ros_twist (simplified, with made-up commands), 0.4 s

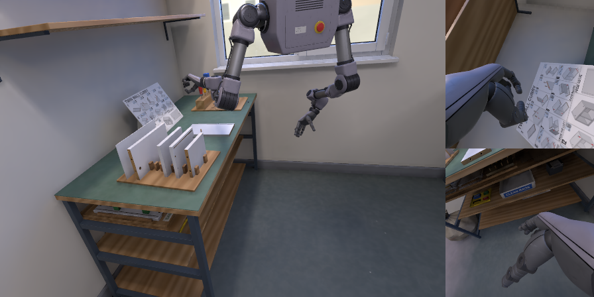R 143 -161 737, -69 36 -63, 69 59 -41, 96, tips 15 -12 123, 26 105 124, 5 106 125, -16 106 122, -40 102 103. L 418 505 1064, 26 83 -50, -75 -16 -65, 7, tips 16 -31 108, 22 -62 109, 5 -44 74, -11 -40 66, -27 -38 59. Base. Camera -1081 635 1417, 86 -19 -47, -27 -96 -11

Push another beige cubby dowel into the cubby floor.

right_twist: {linear: {x: 0.000, y: 0.000, z: 0.000}, angular: {x: 0.00, y: 0.00, z: 0.00}}
right_gripper: {position: 0.096}
right_thumb: {thumb_x: 0.000, thumb_y: 0.000, thumb_z: 0.000}
right_index: {index_x: 0.000, index_y: 0.000, index_z: 0.000}
right_middle: {middle_x: 0.000, middle_y: 0.000, middle_z: 0.000}
right_ring: {ring_x: 0.000, ring_y: 0.000, ring_z: 0.000}
right_little: {little_x: 0.000, little_y: 0.000, little_z: 0.000}
left_twist: {linear: {x: 0.000, y: 0.000, z: 0.000}, angular: {x: 0.00, y: 0.00, z: 0.00}}
left_gripper: {position: 0.007}
left_thumb: {thumb_x: 0.000, thumb_y: 0.000, thumb_z: 0.000}
left_index: {index_x: 0.000, index_y: 0.000, index_z: 0.000}
left_middle: {middle_x: 0.000, middle_y: 0.000, middle_z: 0.000}
left_ring: {ring_x: 0.000, ring_y: 0.000, ring_z: 0.000}
left_little: {little_x: 0.000, little_y: 0.000, little_z: 0.000}
cmd_vel: {linear: {x: 0.200, y: 0.122}, angular: {z: -0.009}}
